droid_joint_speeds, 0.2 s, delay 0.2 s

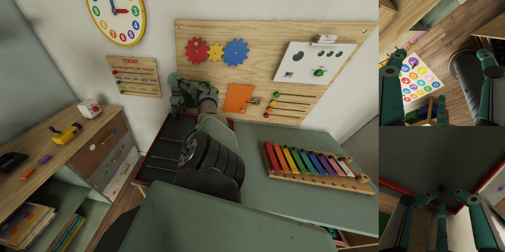R joints 33 81 -31 50 116 -104 -7, 317 -759 64, 1 0 -100, 100 8 1, 24, tips 0 -20 146, 17 10 147, -17 10 147. L joints 113 19 -104 70 -105 113 -78, 577 117 291, 0 0 -100, 0 -100 0, 142, tips 0 82 147, 71 -41 147, -71 -41 147. Torso joints 247. Base. Head -75 41. Camera 47 -84 590, 20 -72 -66, -96 -27 0

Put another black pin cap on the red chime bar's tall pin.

[-0.10, -0.11, 0.00, -0.11, -0.10, 0.21, -0.15, 0.83, 0.000, 0.000, 0.000, 0.000, 0.000, 0.000, 0.000, 0.000, 0.000, 0.00, 0.00, 0.00, 0.00, 0.00, 0.00, 0.00, 0.00, 0.000, 0.000, 0.000, 0.000, 0.000, 0.000, 0.000, 0.000, 0.000, 0.000, 0.000, 0.000, 0.00, 0.00, 0.00]
